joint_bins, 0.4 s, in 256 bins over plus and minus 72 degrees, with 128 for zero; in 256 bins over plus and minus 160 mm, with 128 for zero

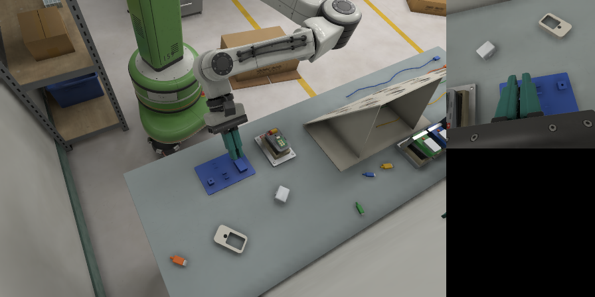R joints -9 88 93 120 -41 -93 85, 726 -329 899, 69 -21 -69, -28 -96 0, 8. Torso joints 326. Camera 926 -626 1499, -33 40 -85, 70 71 7

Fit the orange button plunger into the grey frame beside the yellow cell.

100 134 128 145 124 138 134 13 129
